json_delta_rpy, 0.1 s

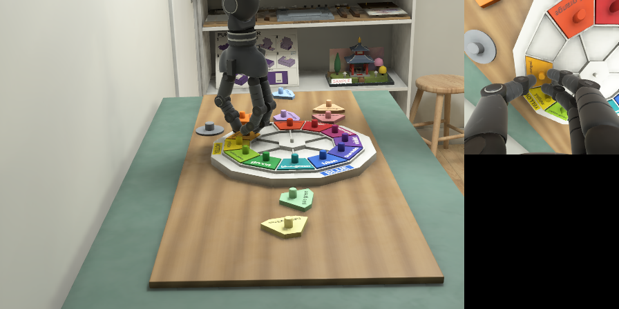R 779 -88 66, 1 0 -100, -98 21 -1, 13, tips 0 -21 176, 15 19 178, -15 10 175. Base. Camera 265 1132 510, 38 -85 -36, -92 -39 -4

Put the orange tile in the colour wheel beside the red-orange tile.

{"arm": {"position": {"x": 0.2, "y": -0.5, "z": 6.4}, "grip": 0.16, "middle": {"middle_x": 0.0, "middle_y": 1.6, "middle_z": 0.3}}}
